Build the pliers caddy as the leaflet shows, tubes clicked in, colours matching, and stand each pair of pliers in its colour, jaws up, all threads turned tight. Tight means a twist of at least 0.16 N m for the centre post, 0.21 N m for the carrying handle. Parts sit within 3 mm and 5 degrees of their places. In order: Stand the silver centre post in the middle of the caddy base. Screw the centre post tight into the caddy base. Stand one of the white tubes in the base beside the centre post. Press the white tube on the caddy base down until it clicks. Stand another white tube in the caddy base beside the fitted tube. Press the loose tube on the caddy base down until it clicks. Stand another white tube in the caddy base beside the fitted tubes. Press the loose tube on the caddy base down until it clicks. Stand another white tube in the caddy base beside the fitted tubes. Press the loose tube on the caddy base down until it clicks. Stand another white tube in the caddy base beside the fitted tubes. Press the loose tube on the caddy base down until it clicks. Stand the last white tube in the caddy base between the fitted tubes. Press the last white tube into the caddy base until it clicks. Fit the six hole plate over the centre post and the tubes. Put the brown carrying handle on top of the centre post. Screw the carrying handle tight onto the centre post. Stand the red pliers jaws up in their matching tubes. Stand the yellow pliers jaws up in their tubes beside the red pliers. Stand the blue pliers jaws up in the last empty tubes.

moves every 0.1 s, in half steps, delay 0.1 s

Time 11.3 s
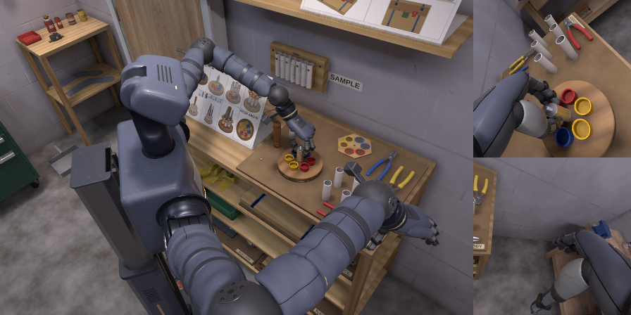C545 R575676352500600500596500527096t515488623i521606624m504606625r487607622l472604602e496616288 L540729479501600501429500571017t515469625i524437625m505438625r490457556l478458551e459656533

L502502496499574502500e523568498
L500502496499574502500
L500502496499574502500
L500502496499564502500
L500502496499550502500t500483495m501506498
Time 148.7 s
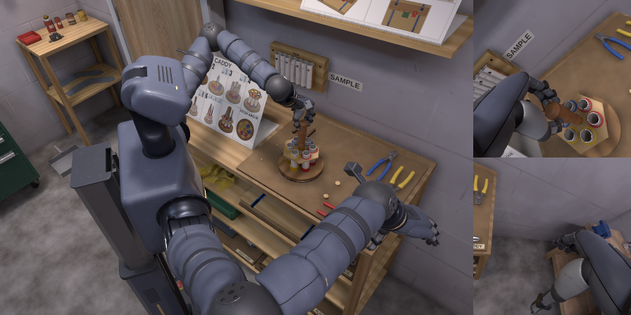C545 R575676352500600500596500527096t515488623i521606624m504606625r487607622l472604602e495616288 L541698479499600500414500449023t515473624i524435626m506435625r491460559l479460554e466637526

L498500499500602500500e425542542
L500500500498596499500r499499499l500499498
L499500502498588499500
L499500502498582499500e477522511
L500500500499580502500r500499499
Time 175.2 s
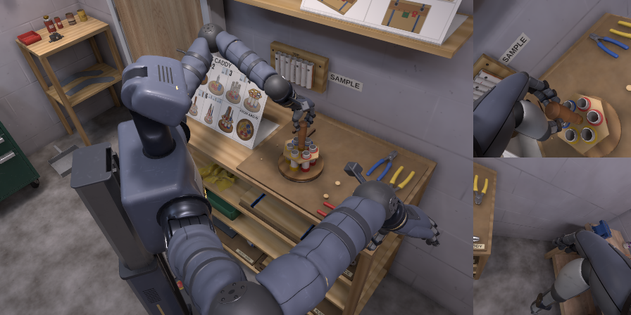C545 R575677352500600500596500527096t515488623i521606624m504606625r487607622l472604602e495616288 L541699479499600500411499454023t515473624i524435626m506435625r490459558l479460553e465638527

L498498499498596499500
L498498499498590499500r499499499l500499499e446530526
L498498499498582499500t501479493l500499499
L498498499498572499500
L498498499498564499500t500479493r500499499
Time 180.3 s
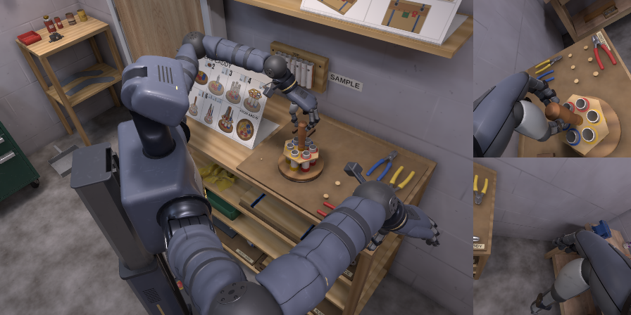C545 R575677352500600500596500527096t515488623i521606624m504606625r487607622l472604602e495616288 L541699478500600500413500549023t516473624i523435625m506434625r490460565l479461558e453647533

L500502500500528500500i498514496m499515494r500500497l501500497
L501502498500528500500t501468488i498516495m500516493r500500497l501499498
L501502498500528500500t500468487l501499498
L498502499499528502500t498468487r500500497l500500498
L499502497499528502500l500500498e512502497
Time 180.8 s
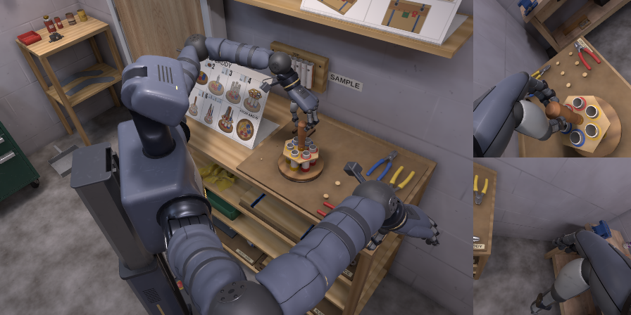C545 R575677352500600500596500527096t515488623i521606624m504606625r487607622l472604602e495616288 L541699479500600500428500569022t521472624i523434625m506436625r490460561l479460554e455650533

L499502497500530500500t495468487i499517494m500514494r500499497l500500498
L497502496500530500500
L497502496500530500500t492468487r500499498l500499499
L499502497500528500500
L498502499499518502500t490469487r499499498l500499499
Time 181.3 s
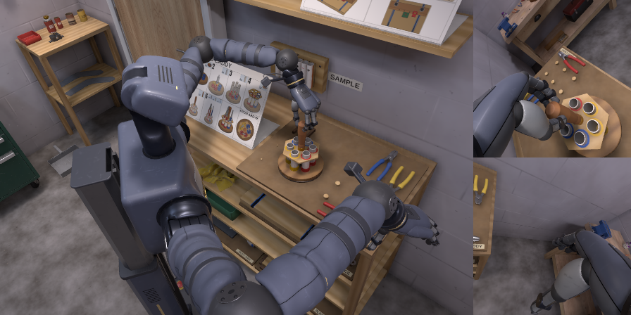C545 R575677352500600500596500527096t515488623i521606624m504606625r487607622l472604602e495616288 L541699479500600500447500585021t522471624i524435625m505436625r490459557l479459552e458651533

hold
hold
L498502499500502500500t489469487i498515495r500499499
Lt496477492i499511497m500511496r500499500
L498502499500496500500t496492498i500504499m500504499
L499502497500488500500t500501500i500499500m500499500r500501500
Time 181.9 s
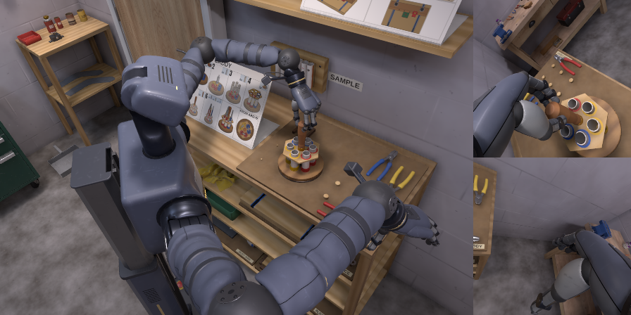C545 R575677352500600500596500527096t515488623i521606624m504606625r487607622l472604602e495616288 L541699478500600500448500586021t522472624i524435625m505436625r490457556l478459551e458651533

L501502498500478500500t500502500i499498500m500498500
L500502500500468500500t500503500i500496500m500497500e483488503
L500500500500458500500t500503500i500495500m500496500
L500498500500452500500t497504500m501495500r500500503l500500503
L500498500500450500500t495503500r500501503l500501503
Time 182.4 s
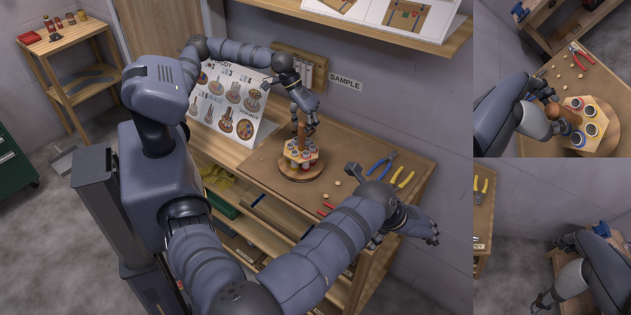C545 R575677352500600500596500527096t515488623i521606624m504606625r487607622l472604602e495616288 L541699478500600500424500565032t521477624i524429625m505431625r490458557l478459552e454649533

L500498500500452500500r500501507l501502506
L500498500500470500500t496500500
Ll500500503
L500502500500498500500r500500502l500500502
Lr500500502l500500502
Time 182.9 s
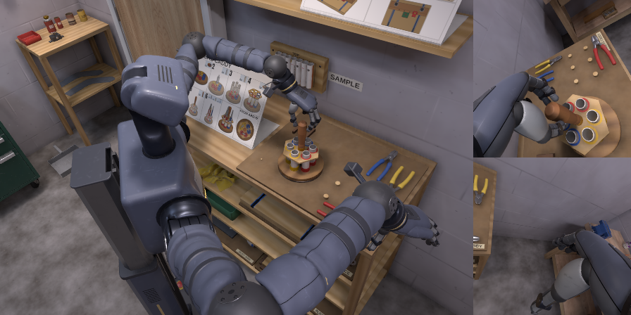C545 R575677352500600500596500527096t515488623i521606624m504606625r487607622l472604602e495616288 L541699478500600500411500545034t515478624i524429625m506429625r490460564l478460558e453647533

L498500499r500500502
Lt500496500i500503500m501504500
L498498499t500495500i500504500m501505500
L498496499m500505500
Lt500496500i500504500m500505500
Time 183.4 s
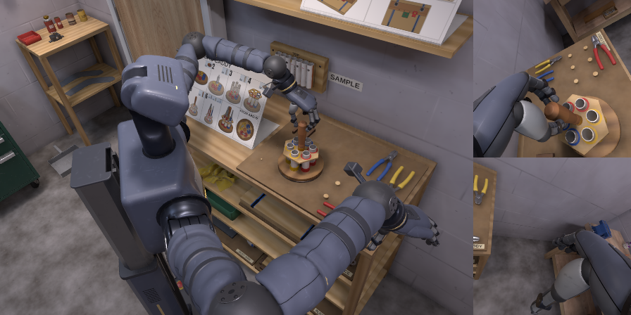C545 R575677352500600500596500527096t515488623i521606624m504606625r487607622l472604602e495616288 L540699478500600500411500545027t515475624i524432625m507432626r490460566l478461559e452647533

Lt500501500m500500499
Li500504500m500500499
L500500500500502500500t500492498i499502499m500505498e501494498
L500502500500510500500t502476493i498509497m499513496r500500498l501500498e501494498
L497502501500518500500t503470490i498512496m499515495r500500497
L500502500500524500500i498513496l501500497
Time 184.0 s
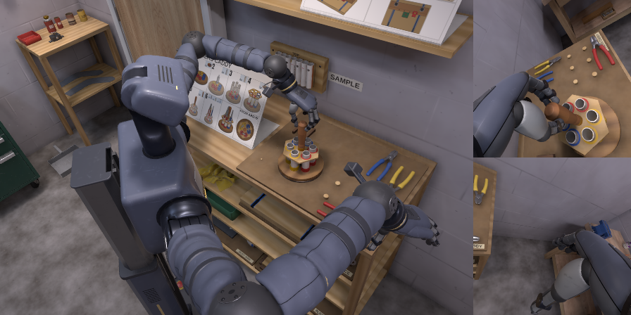C545 R575677352500600500596500527096t515488623i521606624m504606625r487607622l472604602e495616288 L541699478500600500413500550023t516473624i523435625m506434625r490460565l479461558e452646533

L500502500500528500500t502472490m500515494r500500497
L500502500500528500500t500470488i498514495m500516493r500500497l501500498
L498502499500528500500t500466486i498516495m500517493l500500498
L498502499500528500500t499463483i498519493m500518492r500500497l500500498
L499502497499528502500t497463483l500500498
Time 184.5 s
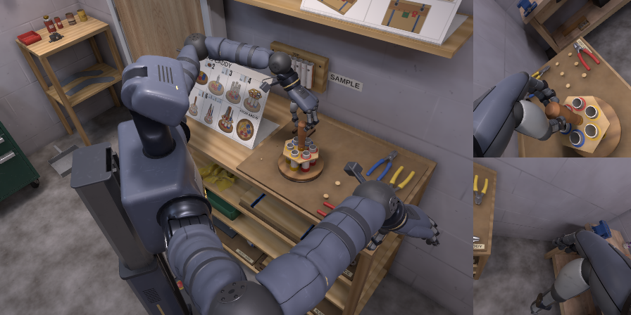C545 R575677352500600500596500527096t515488623i521606624m504606625r487607622l472604602e495616288 L541699479501600500430500571021t522471624i523434625m506436625r490460560l479460555e455649533

L497502496499530502500t495463483r500499497l500499498
L495502496500530500500t493463483l500499498
L495502496500530500500
L496502498500528500500t491464483r500499499l500499499
L498502499499518502500
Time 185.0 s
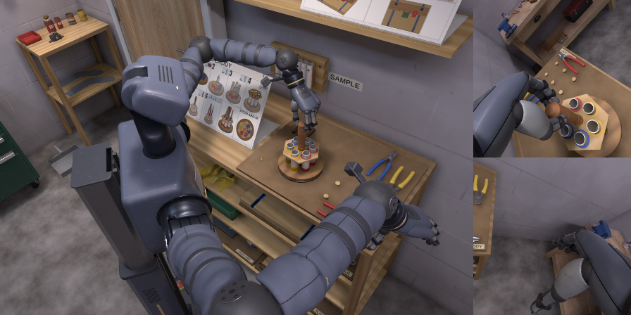C545 R575677352500600500596500527096t515488623i521606624m504606625r487607622l472604602e495616288 L541699478501600500448501586020t524471624i523436625m506436625r490459557l478459552e459652533

Lt489464483i498517494r499499499l500499499
hold
Lt487464483r500499499
Lt492471489i499513496m500513494
L498502499502498501500t495490498i499504499m500505499e498492499
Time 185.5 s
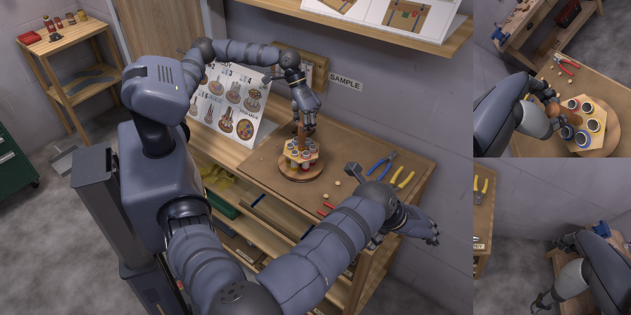C545 R575677352500600500596500527096t515488623i521606624m504606625r487607622l472604602e495616288 L541699478500600499452501588020t524471624i524436625m506436625r490457556l478458551e459652532

L498502499502490501500t500501500i500499500m500499500r500501500e493490501
L498502499500478500500t500502500i499498500m500498500
L498502499500468500500t500503500i500497500m500497500
L499500502500454500500t500503500i500495500m500496500
L501496503500448500500t496507500i500493500m500492500r500501502l500502504
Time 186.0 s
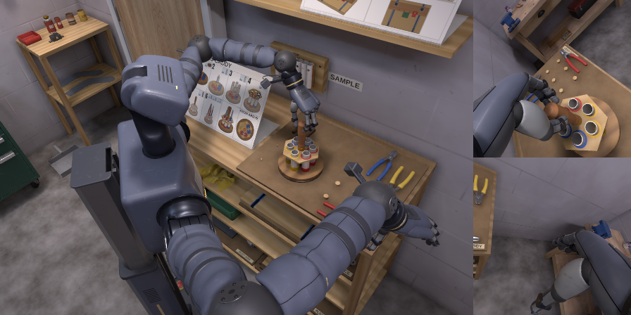C545 R575677352500600500596500527096t515488623i521606624m504606625r487607622l472604602e495616288 L540699478500600500432500573028t524475624i524432625m506432625r490458556l478458551e455649533

L500482500500466500500t494506500m501494500r500501506l500501503e485480499
L501466498t493504500r500501505l501502506e495482497
L502456496500498500500i500499501e497482496
L502454496500498500500t497500500r500500502l500500503
L502458496500498500500r500500502l500500502
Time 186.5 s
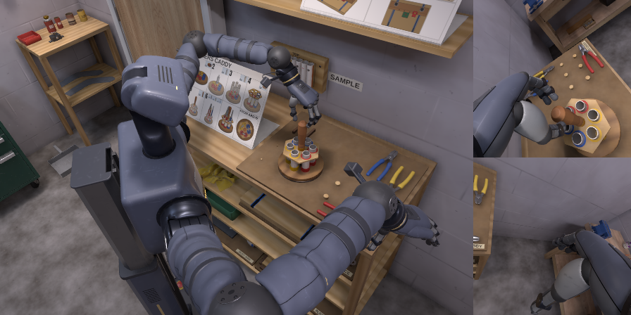C545 R575677352500600500596500527096t515488623i521606624m504606625r487607622l472604602e495616288 L541691478500600500421500561039t516480624i524426626m507426625r490460562l479461557e453645533

L503468495500496500500r500500502
L503484495r500500502
Lr500500502l501500501
L500500500r500500502
hold
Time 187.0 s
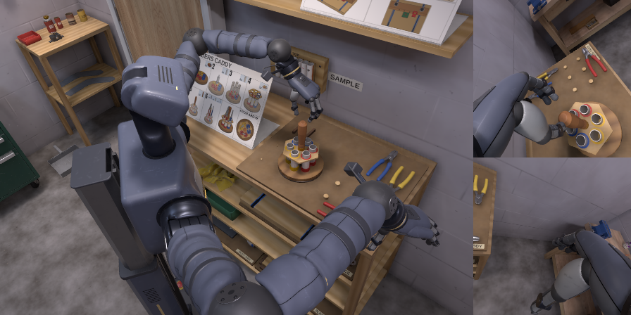C545 R575677352500600500596500527096t515488623i521606624m504606625r487607622l472604602e495616288 L541687477500600500420500560039t515480624i524427626m507426625r490460566l479461559e454643532

hold
Lt500504501i500495501m499504498
Lt499513502i497484502m498517487
Lt499524501i495475500m499529467
Lt500526498i493475497m501524459
Lt500519497i494484496m501511466
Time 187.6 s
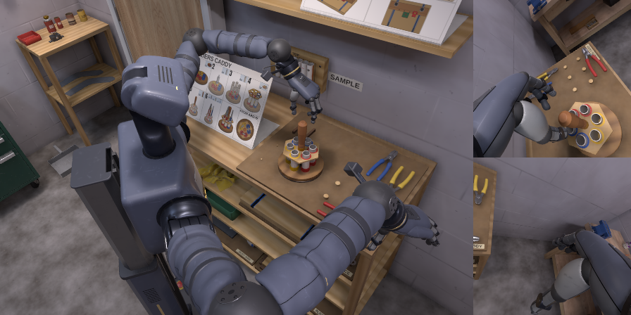C545 R575677352500600500596500527096t515488623i521606624m504606625r487607622l472604602e495616288 L541687477500600500420500560056t514499626i520405627m505451601r490460566l479461560e454643532

Lm501502486
Lm500501494
Lm500500496
L502502496500498500500t501491501i500504501
L511510481498490499500t501483502i500512502
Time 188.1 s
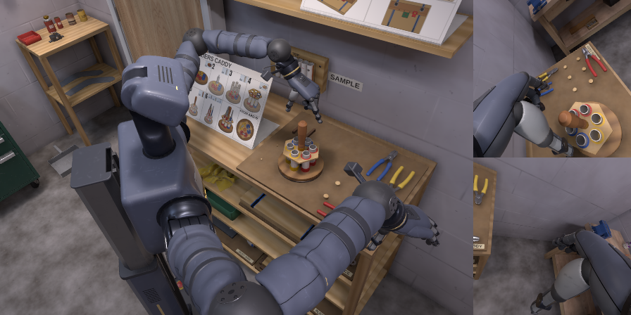C545 R575677352500600500596500527096t515488623i521606624m504606625r487607622l472604602e495616288 L541687477500600500420500560071t514512623i515394624m506457575r490460566l479461560e454643532

L520522463497478501500t500484501i500513501
L532536442496466503500t500487500i500513500
L541544426497456501500t500488500i500512500e568466463
L544550419497452501500t500486500i500513500e580460451
L545548417496450500500t500488500i500513500e587466441
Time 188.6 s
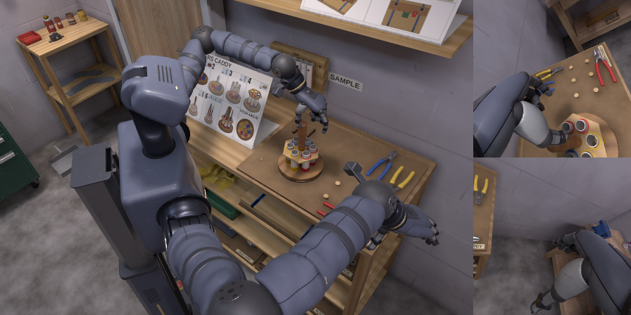C545 R575677352500600500596500527096t515488623i521606624m504606625r487607622l472604602e495616288 L549695463499600497406500535038t515489624i515415625m506456574r490460566l479461560e469636524

L544548417496450500500t500497500i500510500e593480433
L543550418496450500500t500499500i500505500e597494426
L544550419494450499500t500498500i500503500e596504417
L544548419495450497500t501492499i501509499m500500499r500500499l500500499e593516409
L543548418495450497500t500498500i500501500m500500501r499500500l500501500e586522401
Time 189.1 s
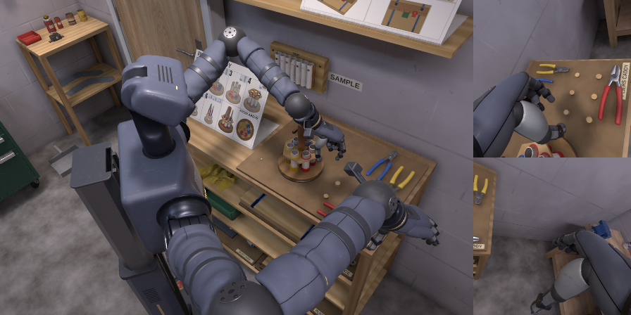C545 R575677352500600500596500527096t515488623i521606624m504606625r487607622l472604602e495616288 L560709441500600493401499489023t515480624i515427625m506456574r490460566l479461559e494635503

L543550418495450497500m500500501l500500501e579526393
L543550418496450498500r500500501l500500501
L543548418497450496500
L543548418495452496500e553566388
L541550422495454496500e541590398
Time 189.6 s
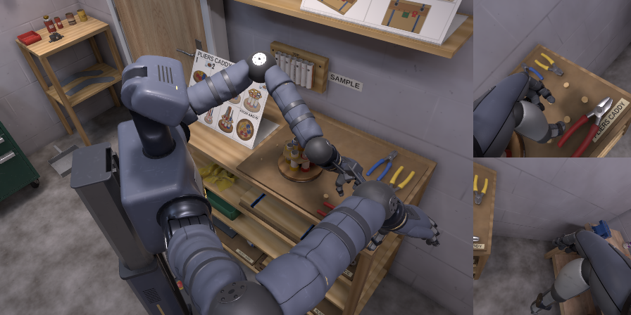C545 R575677351500600500596500527096t515488623i521606624m504606625r487607622l472604602e495616288 L572722418506599491416500446022t515479625i515428625m506456574r490460566l479461560e512647472

L532556436497462496500e528600412
L524560454499470497500e514598432
L514554475499482497500e503578460
Re502496501 L505544489e499558484
L501524498e499530497
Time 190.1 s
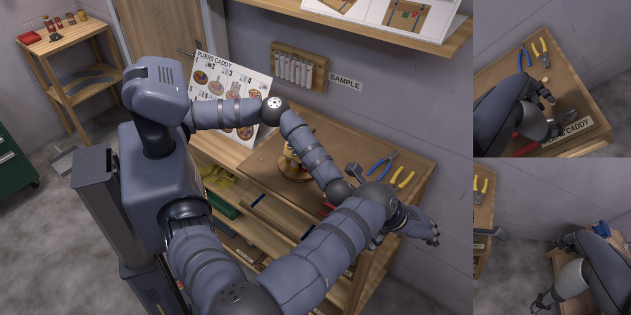C545 R575676351500600500596500527096t515488623i521606624m504606625r487607622l472604602e496615288 L579736405510599491434500425022t515479625i515428625m506456574r490460566l479461560e515670456

Le499514502
hold
hold
hold
hold
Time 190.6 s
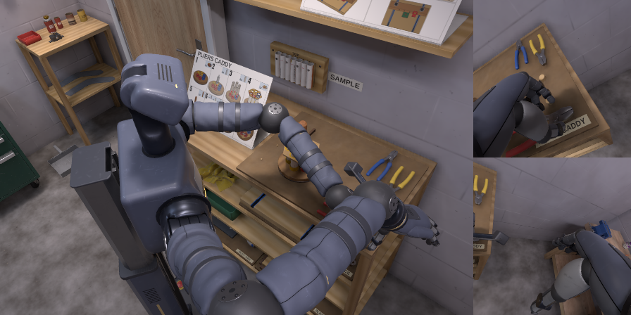C545 R575677352500600500596500527096t515488623i521606624m504606625r487607622l472604602e496615288 L579739405511599491434500425022t515479625i515428625m506456574r490460566l479461560e515672457

L501516503500498500500e498520499
L501532503e496540498
L500536500e495546497
L500530500t500495500i500504500e494538499
L499520502t500494500e494532499
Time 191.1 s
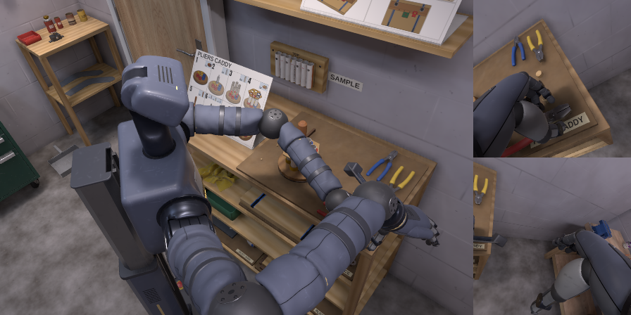C545 R575677351500600500596500527096t515488623i521606624m504606625r487607622l472604602e495616288 L579745405511599491434500425022t515479625i515428625m506456574r490460566l479461560e514680456

L499508502t500494500i500505500e496522500
Lt500495500i500505500
L500502500t500495500i500505500
Lt500495500i500505500
Lt500495500i500503500
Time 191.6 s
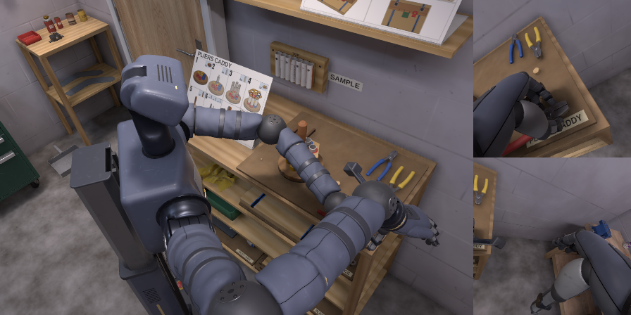C545 R575677351500600500596500527096t515488623i521606624m504606625r487607622l472604602e495616288 L579746405511599491434500425012t515472625i516434626m506456574r490460566l479461560e514683456

Lt500497499i500502499
Lt500493498i500506498m500500498r500500499l500500498
Lt501489497i501511497m500500497r500500497
Lt501489497m500500497l501500497
Lt501489497m500500497r500500497
Lm500500497r500500497l501499497
L499498502m500500497r500500497
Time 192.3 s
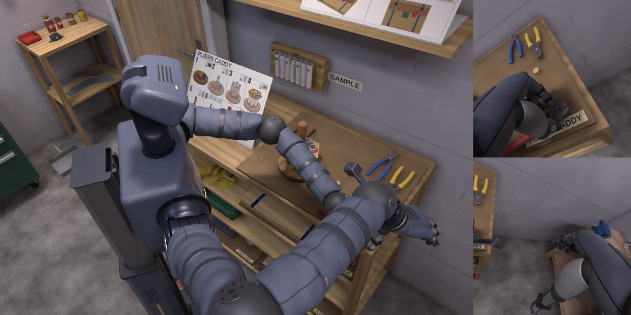C545 R575677351500600500596500527096t515488623i521606624m504606625r487607622l472604602e495616288 L579746405511599491434500425010t515471625i515437625m506456571r490460563l479461557e514683456

L498484504505500504500m500500497r500500497l500500498e501498498
L495464506507500510500t500490498i501508498m500500497r500500497l500500498e502498496
L488442507511500514500t500494499i501505499m500500497l500500498
L482426514514500518500r500499499l500499499
L472418522517500519500t501493498i501506498r499498500
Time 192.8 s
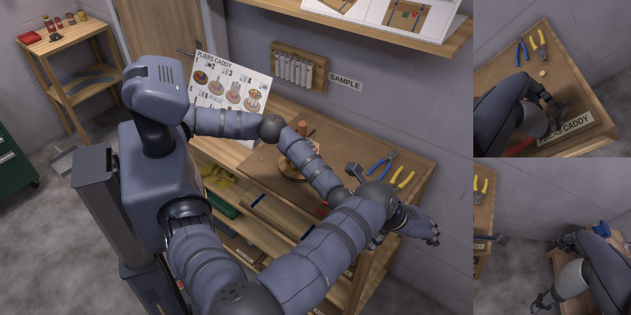C545 R575677352500600500596500527096t515488623i521606624m504606625r487607622l472604602e495616288 L577738407503600497434500425010t515471625i515436626m506456566r490460559l479460553e514679456

L462418533518500522500t501492498i501507498e508440511
L452426541519500525500t501491498i501508498r500499499l500499499e504442520
Re500500500 L445436547520500523500t501490497i501509497m500499499r500499498e501452527
L440450549517500519500t500489497i501510497m500499498l500499498e500460538
Re496506498 L438464553514500518500r500499498e495458544
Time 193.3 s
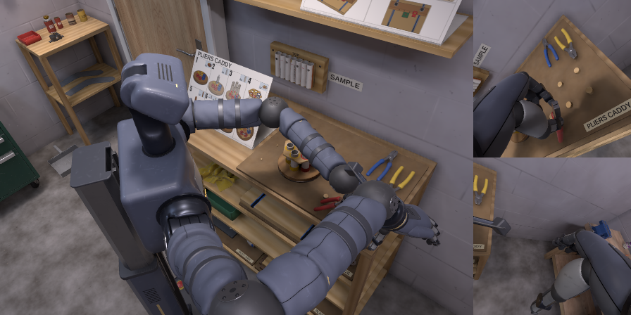C545 R575677351500600500596500527096t515488623i521606624m504606625r487607622l472604602e496616288 L563717419483597516434501425009t516470624i516436625m506455564r490458557l478458552e515665463

L441474550509500513500e492450545
L448484544505498509500m500500499e489458548
L463486531e490464535
L477482520501500503500e492456518
L489474508e491452505
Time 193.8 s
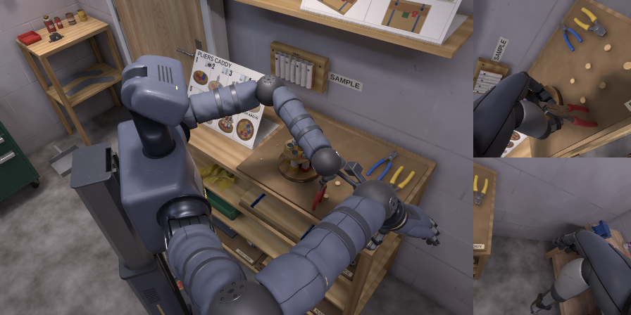C545 R575677352500600500596500527096t515488623i521606624m504606625r487607622l472604602e496616288 L551711430476595520435500424009t515470624i515436625m506455563r490457556l478458551e513653473

L497470501e493456497
L499480497e496472494
L501490498
hold
hold
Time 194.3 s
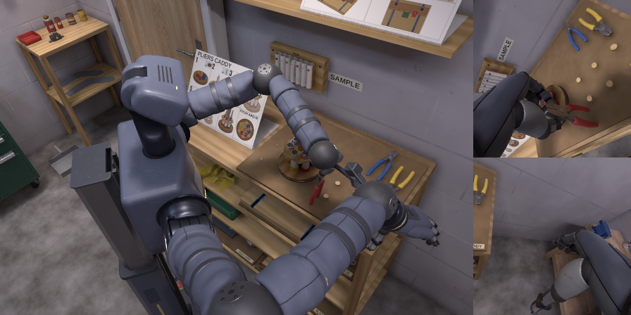C545 R575677351500600500596500527096t515488623i521606624m504606625r487607622l472604602e495616288 L551707430476595520434500424009t515470624i515436625m506455563r490457556l478458551e512647473

L499486502t501488497i502513497e496482498
L499470502t501482494i503519494e489456495
L500454509t501481494i503520493e482436496
L500442520502500501500t501480494i503520493e474426499
L503438541504502502500e469430514
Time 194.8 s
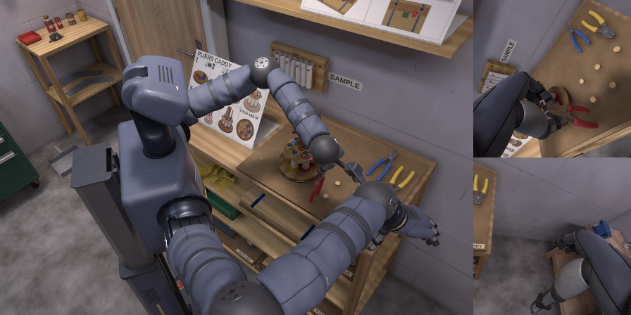C545 R575677351500600500596500527096t515488623i521606624m504606625r487607622l472604602e495616288 L551698432476595521434500425009t515470624i515437625m506455563r490457556l478458551e508635472

L505442560503502504500e464436525
L507450574503502504500e462446535
L507458580505502504500e464466543
L506464582506504505500e471482548
L506466582506504505500e471486548
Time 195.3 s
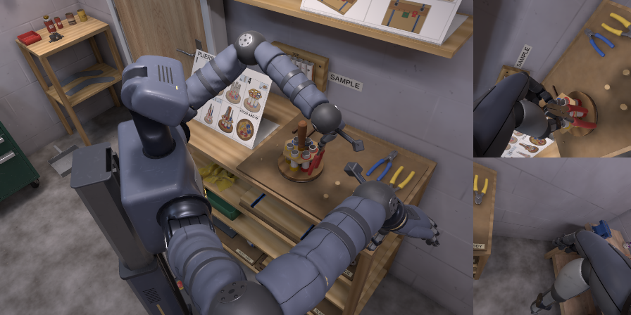C545 R575677352500600500596500527096t515488623i521606624m504606625r487607622l472604602e495616288 L553687449473593524433500426009t515470624i515436625m506455563r490457556l478458551e499623482

L507470574505502504500e474488541
L506474562503502504500e478492534
L504488544e484498524
L501502527504502502500
L501510512
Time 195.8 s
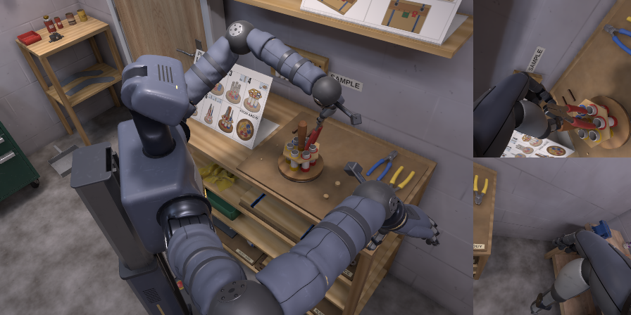C545 R575677352500600500596500527096t515488623i521606624m504606625r487607622l472604602e495616288 L554681466471592527431500427009t515470624i515436625m506455563r490457556l478458551e494622490

L501512503
L499510497
hold
hold
hold
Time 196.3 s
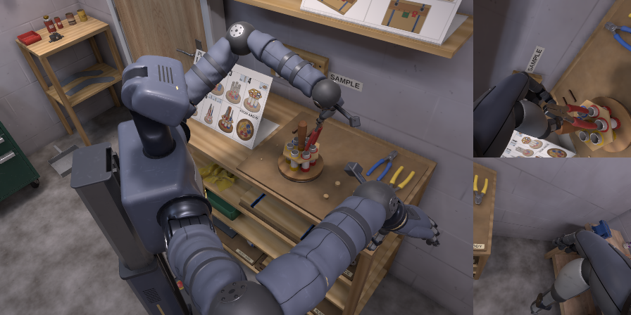C545 R575677352500600500596500527096t515488623i521606624m504606625r487607622l472604602e495616288 L554684466471591529431500428009t515470624i515436625m506455563r490457556l478458551e495623491

L500502500500498500500
L503510499500496500500
L500516500
L497520501
L494524504
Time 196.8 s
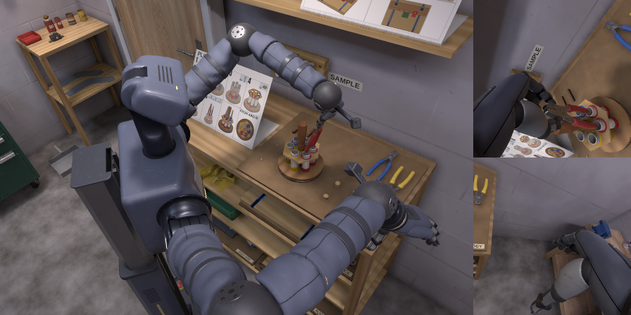C545 R575677352500600500596500527096t515488623i521606624m504606625r487607622l472604602e495616288 L554686466470591528432500427009t515470624i515436625m506455563r490457556l478458551e496624491

L492528507502498501500
L486532511505498504500
L482536516506500507500
L479538517507500508500e502508505
L478538518507500508500
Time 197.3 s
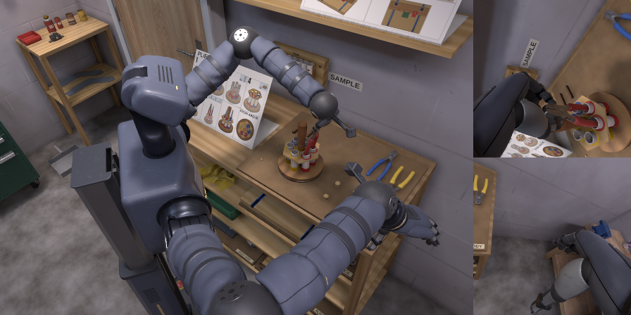C545 R575677352500600500596500527096t515488623i521606624m504606625r487607622l472604602e495616288 L551695469467589531432501426009t515470624i515436625m506455563r490457556l478458551e497628492

L477536516507500508500
L480534515507500508500
L487530509
L494524504503500504500
L499514497
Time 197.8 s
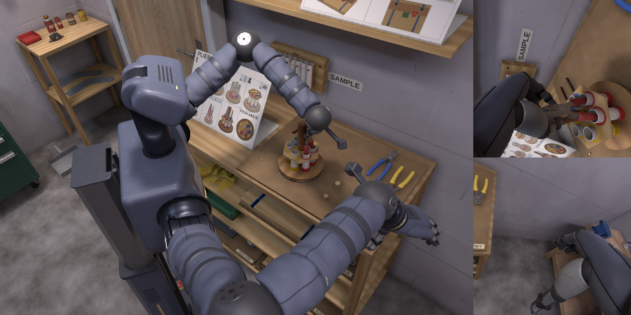C545 R575677352500600500596500527096t515488623i521606624m504606625r487607622l472604602e495616288 L546704473462586536432501426009t515470624i515436625m506455563r490457556l478458551e498632493

L506504492
hold
L501500498
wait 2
Lt501490497i502510497
Lt501500500i500501500
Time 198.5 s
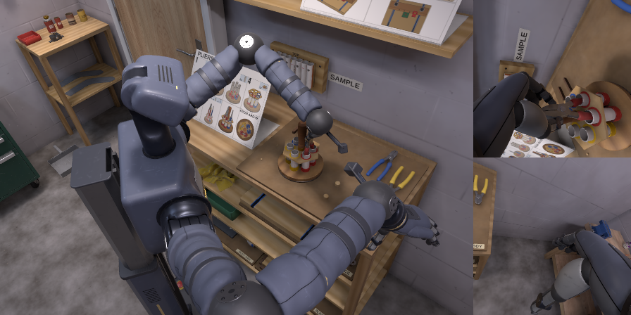C545 R575677352500600500596500527096t515488623i521606624m504606625r487607622l472604602e495616288 L547706472462585536432501426009t515470624i516436625m506455563r490457556l478458551e499632492

Lt500502500i500499500
Lt500503500i500498500
Lt500503500i500497500
Lt500506500i500494500m500501503r500501502l500501501
Li500494500m500501507r500503503l500500503
Lm500502507r500502506l500501503
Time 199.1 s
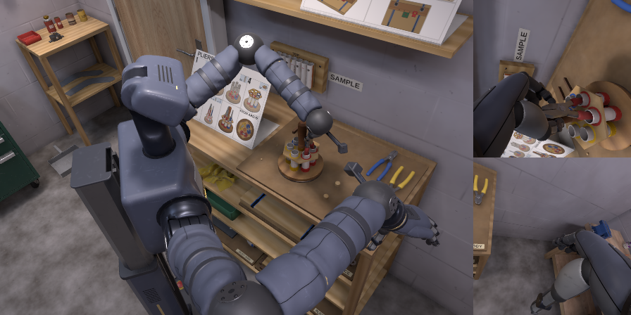C545 R575677352500600500596500527096t515488623i521606624m504606625r487607622l472604602e495616288 L547706472462585536432501426018t515476625i515430626m506456564r490458557l478459552e499632492

L500500500i500499500m500500506r500501504l501502506
Li500501500m500500505r500500503
L500488500r500500502l500500503
L500466500r500500502l500500502
L500446500r500500502e485470499
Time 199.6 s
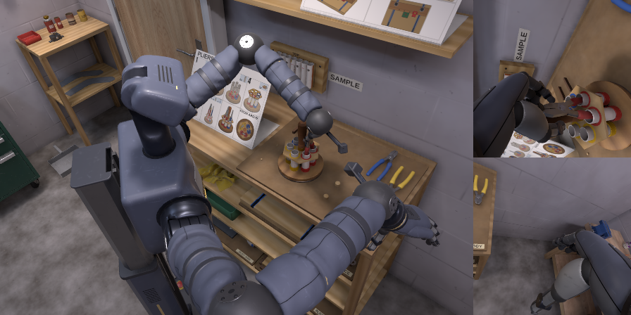C545 R575677352500600500596500527096t515488623i521606624m504606625r487607622l472604602e495616288 L547704472462585536432501426020t515478625i515428626m506457573r490460563l478460558e499631492

L500438500r500500502e481464498
L510442493498510499500t500501500i500499500r500500502
L530458483498524499500
L550486473498536499500
L565522464497546496500m500500501
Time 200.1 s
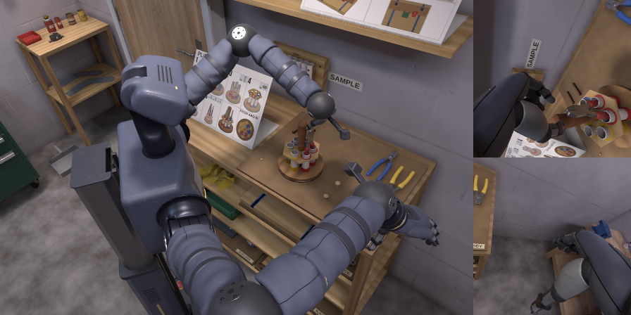C545 R575677352500600500596500527096t515488623i521606624m504606625r487607622l472604602e495616288 L552690470467586540424501435021t515479625i515428626m506457574r490460566l478461559e496625491

L572548459497552496500
L576556456495556497500e523532489
L578558457495558497500e521536492
L579560458495560497500e521542497
L579560458495560497500e522550499
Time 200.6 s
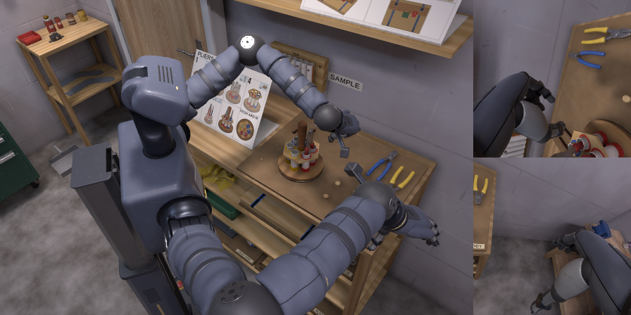C545 R575677351500600500596500527096t515488623i521606624m504606625r487607622l472604602e495616288 L572703459490587547402500479022t515479625i515427626m506457574r490460566l478461559e503634488

L579560458494560499500e521552499
L579560458494560499500e520552494
L581560459494560499500
L581560459494558499500
L579560460493558501500
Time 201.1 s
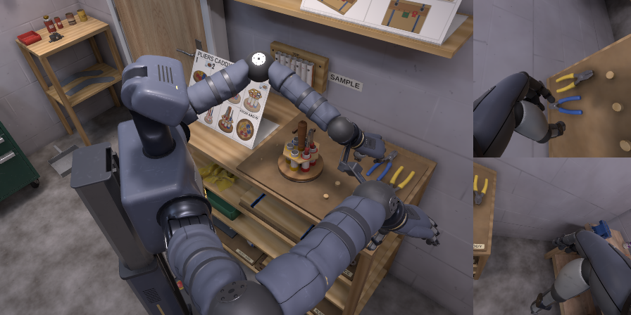C545 R575677352500600500596500527096t515488623i521606624m504606625r487607622l472604602e495616288 L595719447514590542406499533022t515479625i515427626m506457574r490460566l478461559e509650484

L572562465493554501500
L559566473496544500500
L540564481496528498500
L520556490498514499500
L506538496498506499500
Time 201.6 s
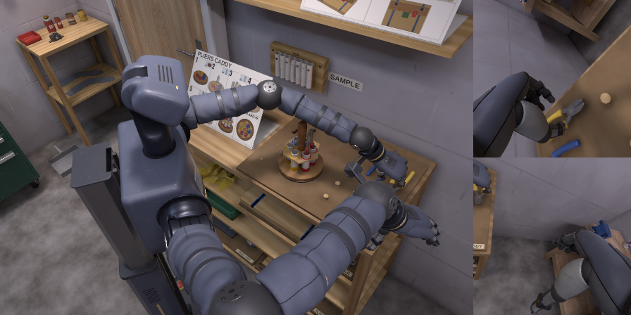C545 R575677352500600500596500527096t515488623i521606624m504606625r487607622l472604602e495616288 L611735438527591530425500566022t515479625i515427626m506457574r490460566l478461559e513669475

L501518498
hold
hold
hold
L498516499503500499500e503502493
